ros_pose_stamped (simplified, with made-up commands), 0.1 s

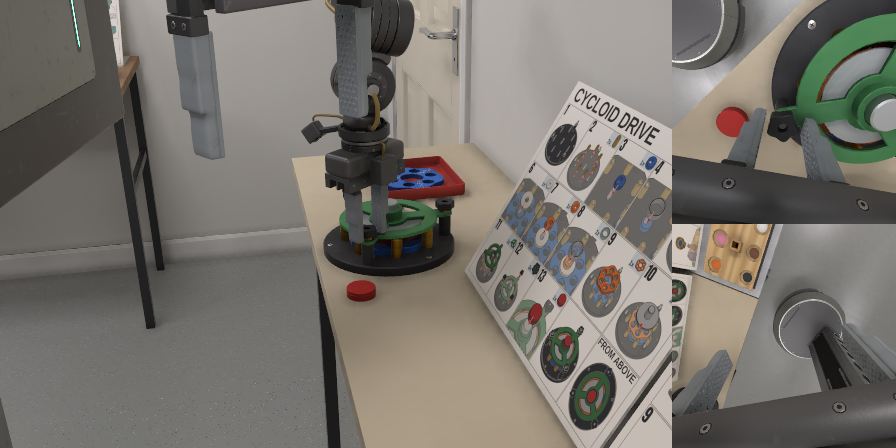R 395 -203 378, 0 0 -100, -66 -76 0, 110. L 395 338 68, 0 0 -100, 64 77 0, 36. Base. Camera 491 -701 511, -12 91 -38, 99 11 -5
right_pose: {position: {x: 0.3947, y: -0.2033, z: 0.3776}, orientation: {x: 0.937, y: -0.350, z: 0.000, w: 0.002}}
right_gripper: {position: 0.1100}
left_pose: {position: {x: 0.3955, y: 0.3381, z: 0.0676}, orientation: {x: 0.338, y: 0.941, z: 0.001, w: 0.000}}
left_gripper: {position: 0.0362}
base: {forward: 0.0000, left: 0.0000, turn_left: 0.000}

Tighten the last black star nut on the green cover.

right_pose: {position: {x: 0.3947, y: -0.2032, z: 0.3776}, orientation: {x: 0.937, y: -0.350, z: 0.000, w: 0.002}}
left_pose: {position: {x: 0.3954, y: 0.3381, z: 0.0677}, orientation: {x: 0.338, y: 0.941, z: 0.001, w: 0.000}}
left_gripper: {position: 0.0002}
